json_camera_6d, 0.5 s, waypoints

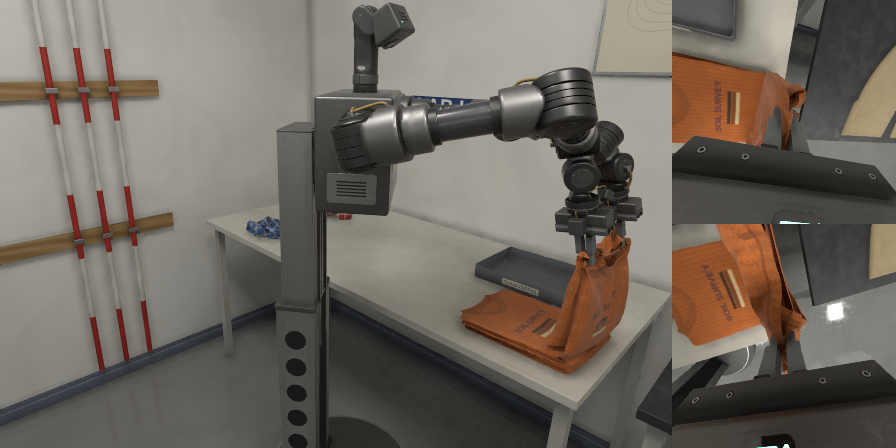R 587 83 1084, 23 93 29, 64 8 -77, 9. L 736 47 1210, 26 91 32, 63 9 -77, 8. Base. Camera 736, 1 -95 -32
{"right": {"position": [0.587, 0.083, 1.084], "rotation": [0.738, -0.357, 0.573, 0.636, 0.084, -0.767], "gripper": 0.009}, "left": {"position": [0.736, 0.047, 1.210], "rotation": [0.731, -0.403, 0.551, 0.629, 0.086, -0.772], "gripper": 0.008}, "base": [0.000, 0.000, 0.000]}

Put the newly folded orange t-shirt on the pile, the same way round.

{"right": {"position": [0.558, 0.105, 1.126], "rotation": [0.734, -0.357, 0.578, 0.628, 0.029, -0.778], "gripper": 0.006}, "left": {"position": [0.708, 0.070, 1.248], "rotation": [0.731, -0.401, 0.552, 0.614, 0.033, -0.789], "gripper": 0.005}, "base": [0.000, 0.000, 0.000]}
